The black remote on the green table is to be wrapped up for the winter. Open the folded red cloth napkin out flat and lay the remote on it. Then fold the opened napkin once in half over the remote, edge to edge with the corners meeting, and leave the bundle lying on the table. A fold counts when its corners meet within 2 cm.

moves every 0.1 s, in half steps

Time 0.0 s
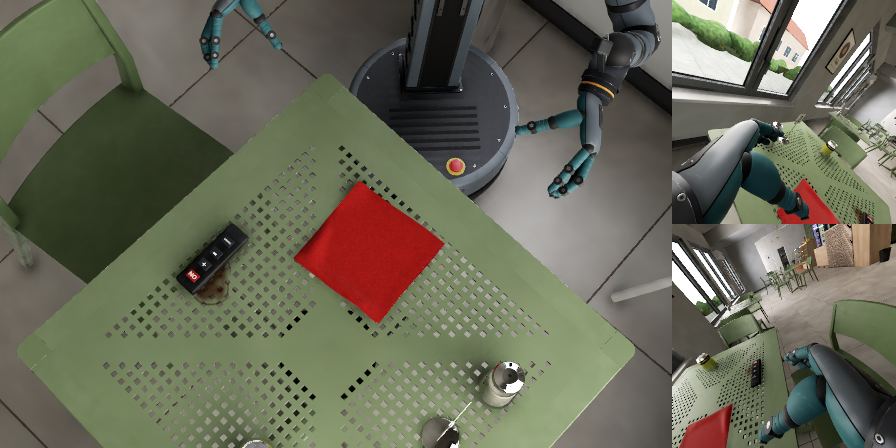C570 R469898471528551418405502469096t515488623i521606624m504606625r487607622l472604602e516920550 L592882414415537462461505592096t515512623i521394624m504394625r487393622l472396602e652915491

R501500501 L501500501
Rm500498500
Ri498500500m500481499r500489501l500498501
Ri496500500m500456485r500458494l502476507
Ri495500500m502444462r502436467l506446496
R500498503m502457456r503447447l507438468
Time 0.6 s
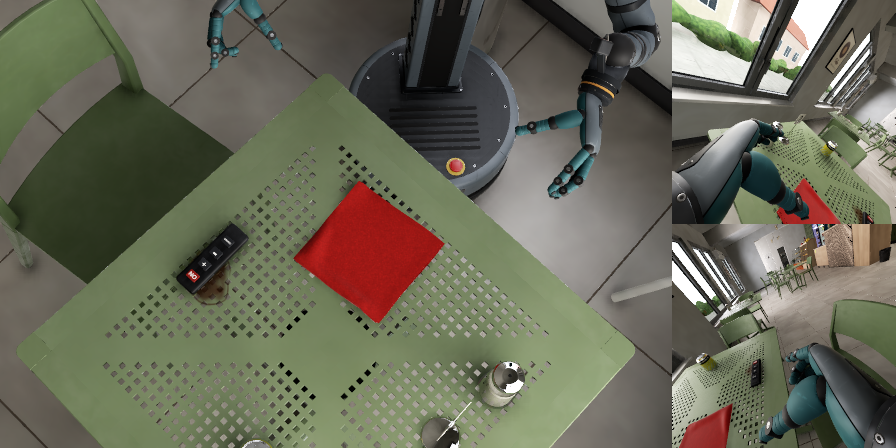C570 R469898471528551418405503469077t515488623i517605624m505554601r488552604l476565606e516920550 L592882414415537462461505592096t515512623i521394624m504394625r487393622l472396602e652915491

Ri498500500m502481467r502476454l504461454
Rr501496475l501488464
Rm500499493l501500483
Ri499499500m500500496r500500496l501500495
R503498494500496511500t500506501i499494501l501500496
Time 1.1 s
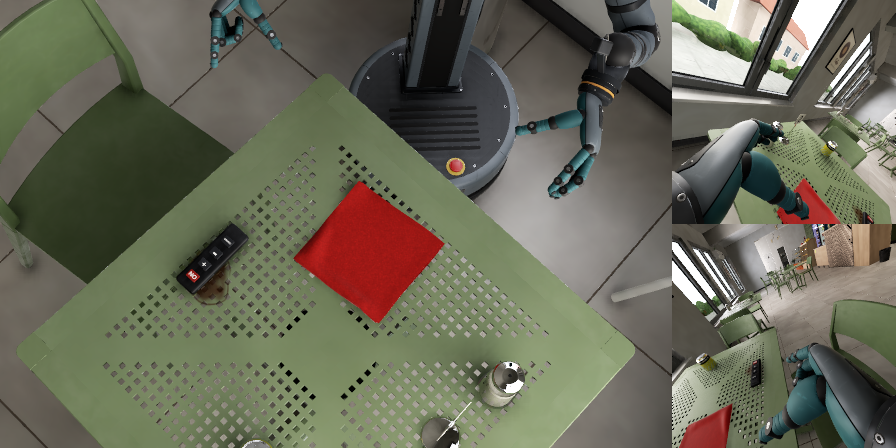C570 R469898471528551419405502469071t515488623i515604624m506544575r490540567l479539561e515920550 L592882414415537462461505592096t515512623i521394624m504394625r487393622l472396602e652915491

R504496479499490527500t500511501i500489501l500500498
R504496465499486541500t500512501i500486501
R504496453499482550500t500512500i500494500
R504496445502478552500t500506500i500494500 L500498503
R502496438503478554500t500502500i500498500
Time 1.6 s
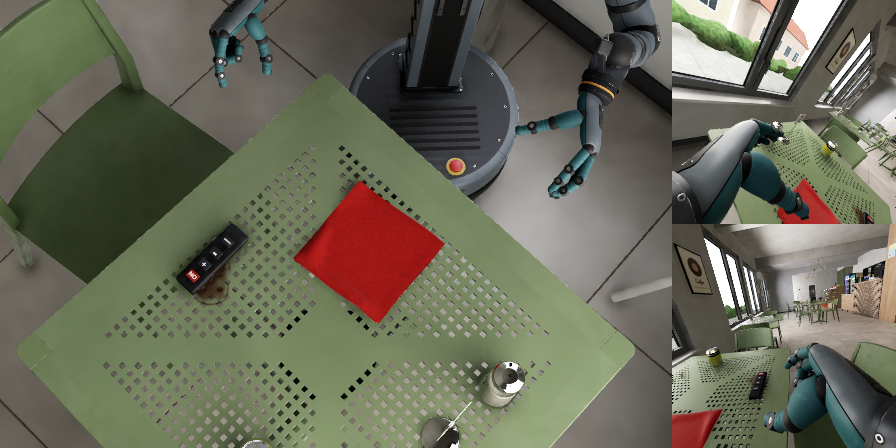C570 R469897460519561423416468455050t515503624i515591625m506544575r490540566l478539560e513922545 L592882414415537462461505592096t515512623i521394624m504394625r487393622l472396602e652915491

R499496432502478552500t500507500i500490500m500500498r500500499l500500499
R499496429503476551500t500502500i500499500m500500499r500500501l501500500
R499498429506474551500r500500501
R498500431509474551500m500500501r500500501
R495500431508474549500
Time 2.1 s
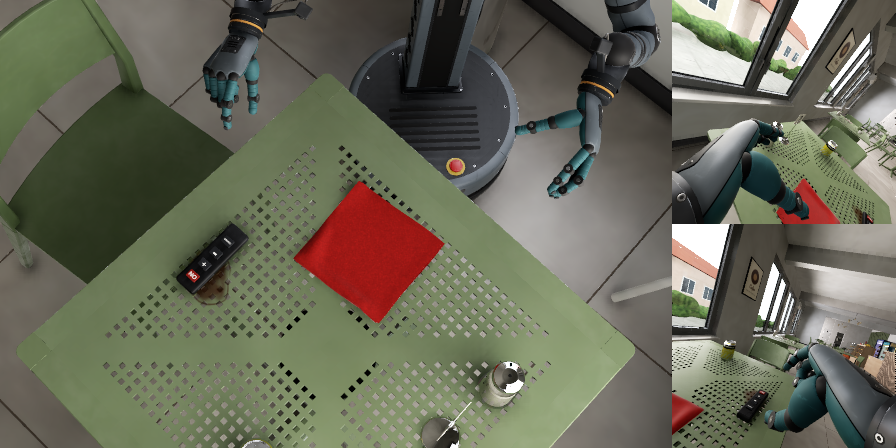C570 R468898438502572430458438434046t515506624i515588625m506544574r490540566l479539560e499919538 L592882414415537462461505592096t515512623i521394624m504394625r487393622l472396602e652915491

R494502429509472548500
R494504429512472548500
R492504431512472548500
R488504432513470547500
R488504432515470545500
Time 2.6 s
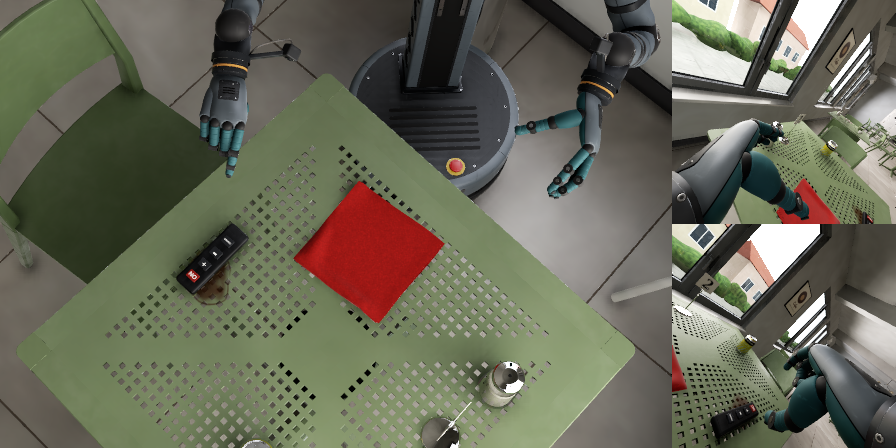C570 R464900419487578439508439421046t515506624i515588625m506544574r490540566l479539560e479906528 L592882414415537462461505592096t515512623i521394624m504394625r487393622l472396602e652915491

R487506431517470545500
R485508432519470544500
R485506444517472537500e461424440
R487504456514478528500
R490504465513482524500
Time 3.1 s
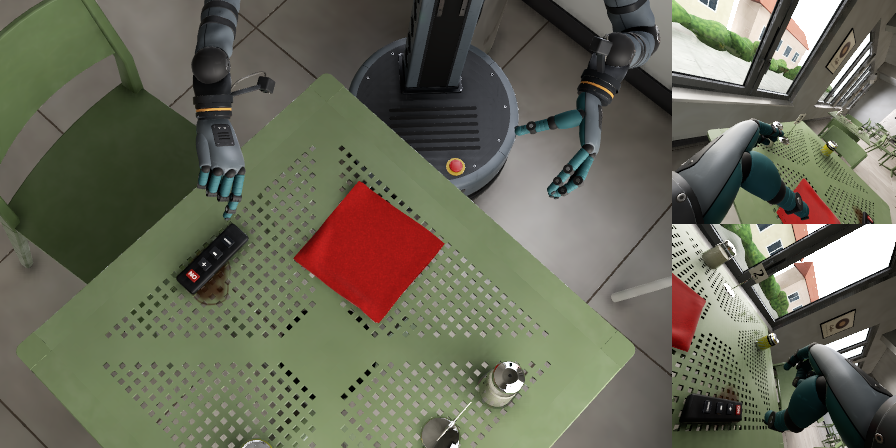C570 R459902403474581447546462420046t515505624i515588625m506544574r490540566l479539560e467886512 L592882414415537462461505592096t515512623i521394624m504394625r487393622l472396602e652916491

R488504469512484523500
R487504473512484523500
R490504476513482524500e518512442
R494504475516480524500e528524432
R494506475517480525500e532518425
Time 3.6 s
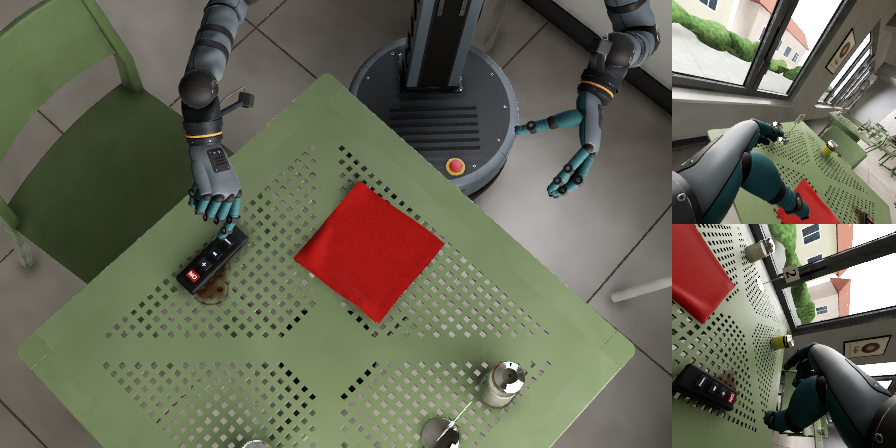C570 R455904395464581453565486426046t515505624i515588625m506544574r490540566l479539560e469883498 L592882414415537462461505592096t515512623i521394624m504394625r487393622l472396602e652915491

R494504475519478527500e533502426
R497500483513482521500
R500498494506492511500
hold
R503496503
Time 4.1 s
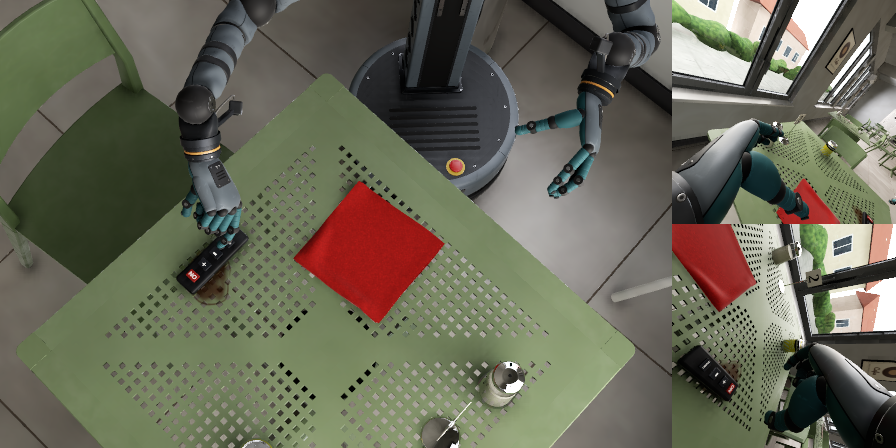C570 R454905392459580456573501432046t515505624i515588625m506544574r490540566l479539560e473882487 L592882414415537462461505592096t515512623i521394624m504394625r487393622l472396602e652915492

hold
R503502503 L501504501
R503514503e501516496 L503514503e500516497
R501528501e503532494 L503530503e499532496
R501540501e503542494 L501540501e499542499
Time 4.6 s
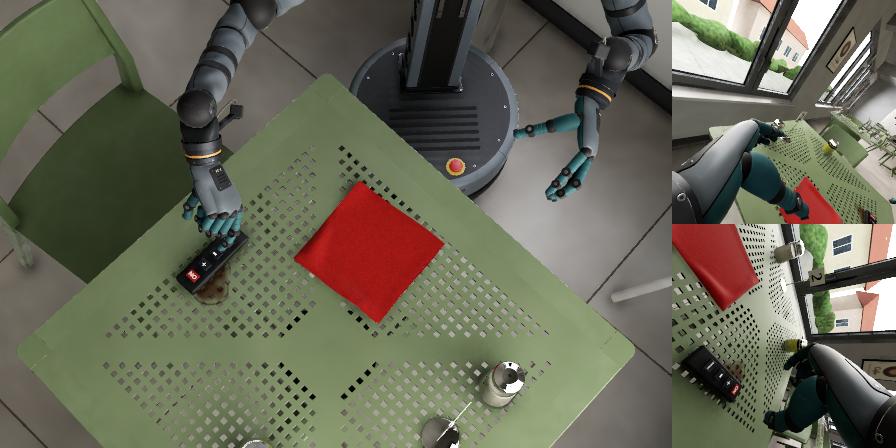C570 R454910391459580456573500432046t515505624i515588625m506544574r490540566l479539560e473886487 L592887414415537462461505592096t515512623i521394624m504394625r487393622l472396602e652919492

R503548503e503546497 L501550501e497544506
R501548504e501546499 L503550503e499544507
R501540504e503542497 L503540503e500540500
R501536504e501540496 L503538503e500538497
R503536503e503540494 L501538501e499540496
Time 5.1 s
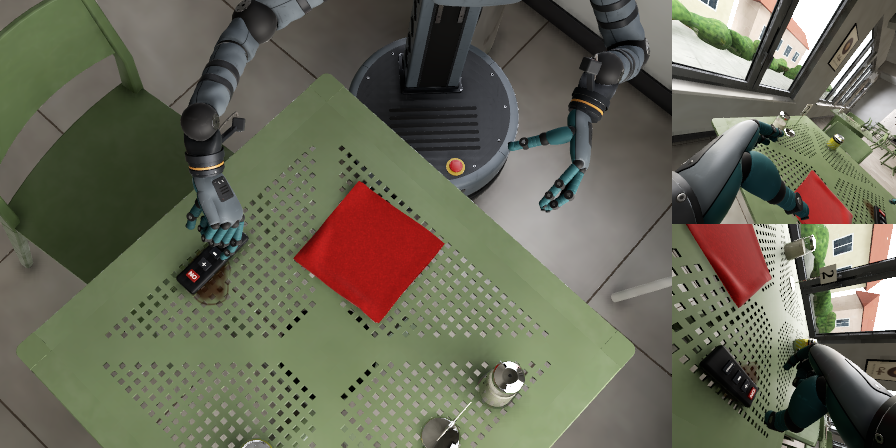C570 R454922392459580456573500432046t515505624i515588625m506544574r490540566l479539560e473898487 L592899414415537462461505592096t515512623i521394624m504394625r487393622l472396602e652931493

R503536503e503540494 L501538501e499540496
R503538503e501540496 L501538501e499540496
R503538503e501540496 L500538503e500540497
R501536501e503540494 L501538504e499540499
R501532501e503538494 L503532503e499538493
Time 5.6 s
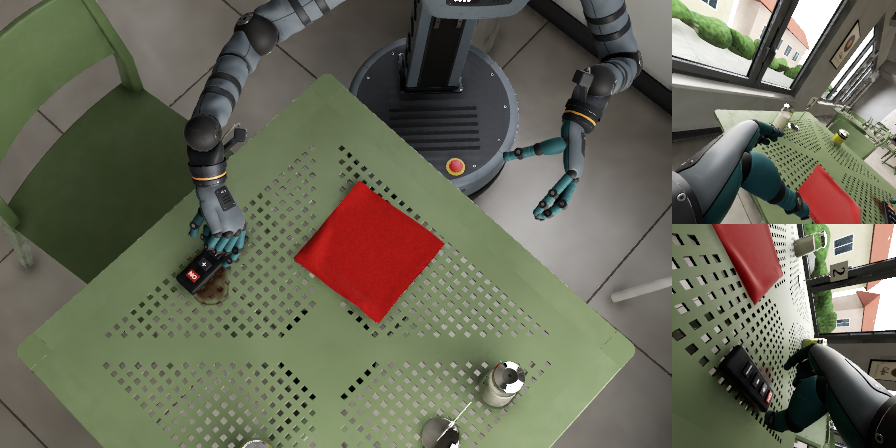C570 R454933391459580456573500432046t515505624i515588625m506544574r490540566l479539560e473909487 L592910414415537462461505592096t515512623i521394624m504394625r487393622l472396602e652942493

R501520504e501528493 L501520501e500528489
R501504504 L501506501
hold
hold
hold
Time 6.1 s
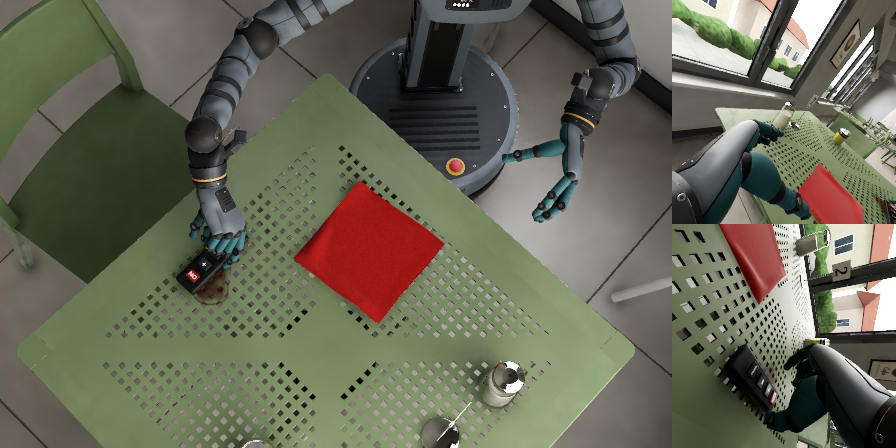C570 R454935392459580456573500432046t515505624i515588625m506544574r490540566l479539560e473912487 L592911414415537462461505592096t515512623i521394624m504394625r487393622l472396602e652945491

R501528501
R503552503
R503556503499502499500
R501544501
R503524503500500500500
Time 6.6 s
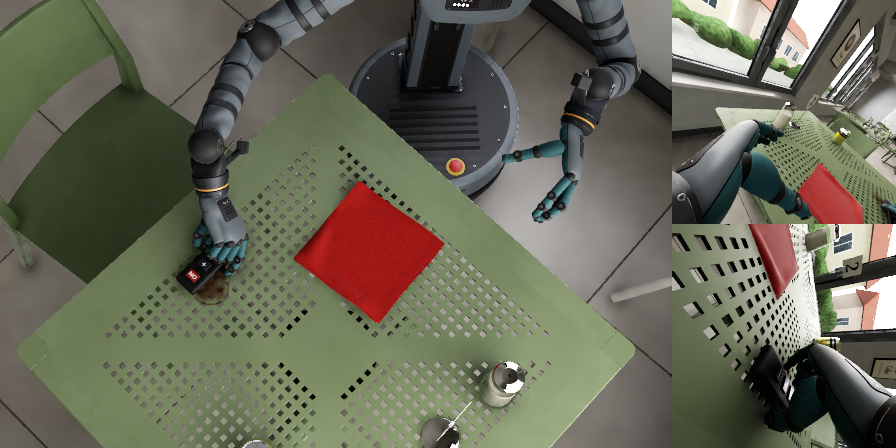C570 R454946391459580456573499431046t514505624i515588625m506544574r490540566l479539560e474917489 L592912414415537462461505592096t515512623i521394624m504394625r487393622l472396602e652945491

R503506503
hold
hold
Rt501505500i500494500
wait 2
Rt502505500i501494500
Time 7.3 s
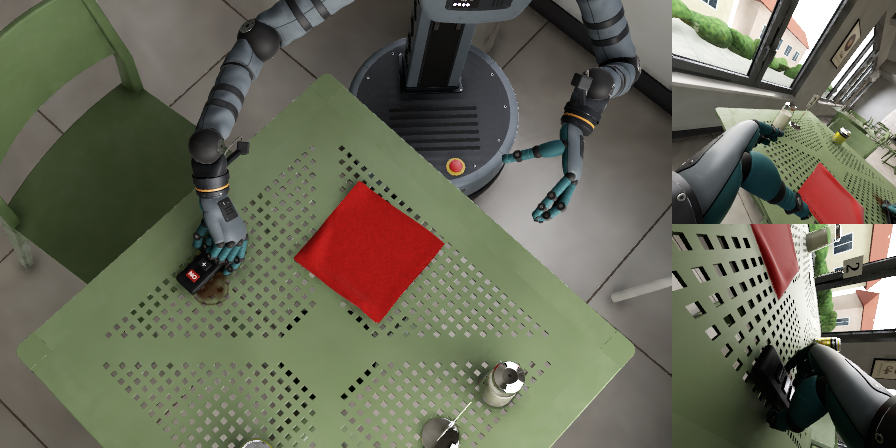C570 R454946392459580456573500431041t513508624i514584625m506544574r490540566l479539560e474917489 L592912414415537462461505592096t515512623i521394624m504394625r487393622l472396602e652945491

Rt502505500i501494500
hold
Rt502505500i501495500
Ri501495500
Rt502504500
Rt501504500i500495500
Rt501504500i500495500
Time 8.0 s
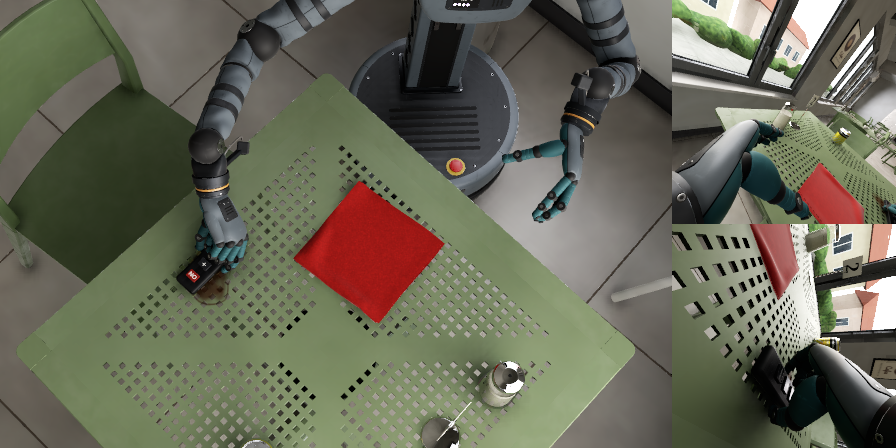C570 R454946391459580456573499431033t514514624i515578625m506544574r490540566l479539560e474917489 L592912414415537462461505592096t515512623i521394624m504394625r487393622l472396602e652945491

Rt501504500
Rt502504500i501495500
Rt502504500
Rt502504500i501495500
Rt502500500i501500500
Rt502507500i501492499m500500499r500500499l500500499
Rt502514498i502485497m500500497r500500497l500500497
Rt503520497i503479496
Rm500500497r500500497
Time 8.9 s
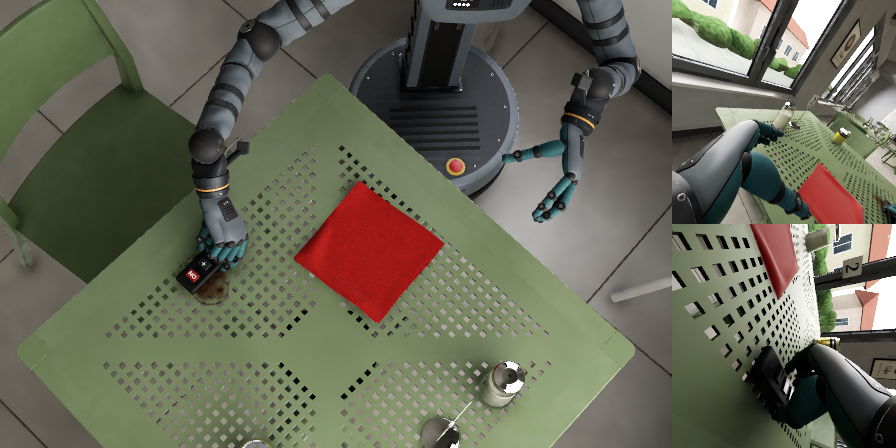C570 R454946391459580456573499431026t514518624i515574625m506544572r490540564l479539557e474917489 L592912414415537462461505592096t515512623i521394624m504394625r487393622l472396602e652945491

Rt503521496i503480496m500500497r500500497l501501497
Rm500500497
Rm500500497r500500497
Rm500500497r500500497l500500498
hold
Rm500500497r500501497l500500498
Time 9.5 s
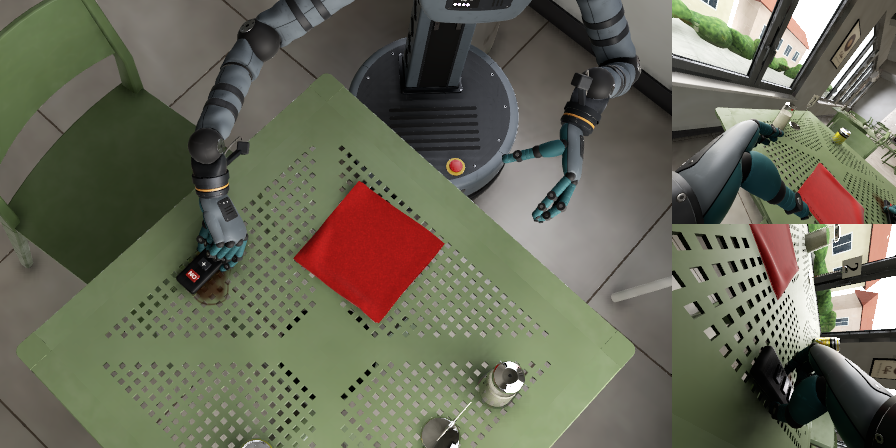C570 R454946391459580455573499431026t514519624i515574625m506544566r490540559l479540553e474917489 L592912414415537462461505592096t515512623i521394624m504394625r487393622l472396602e652945491

hold
Rm500500497l500501498
hold
Rm500501498r500501499
R501498504
R501488504
R501474501501504499500r499502499l500501500
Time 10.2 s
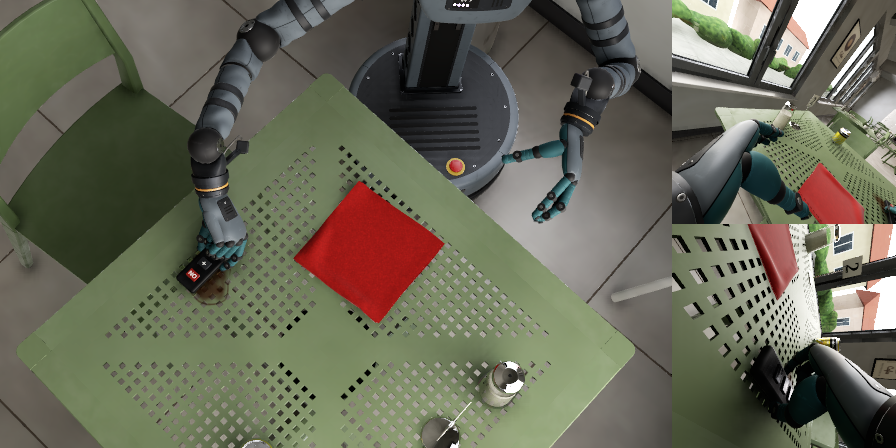C570 R454945392459580456573500431026t514519624i516574625m506545562r490541556l478541551e474917489 L592912414415537462461505592096t515512623i521394624m504394625r487393622l472396602e652945491

R500460500501514499500
R499452501503522497500
R493446499503526497500
R484446493503528497500
R476450490503528497500
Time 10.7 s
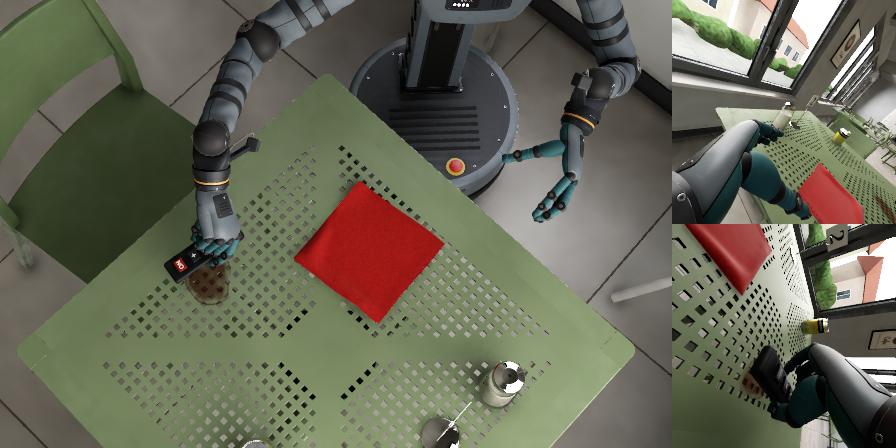C570 R451932390453583469555500417026t514519624i516574625m506545562r490543556l478542551e474912485 L592912414415537462461505592096t515512623i521394624m504394625r487393622l472396602e652945491

R466460489501528499500
R456474485500528500500
R452494483500528500500
R456514485500528500500
R463530486500528503500
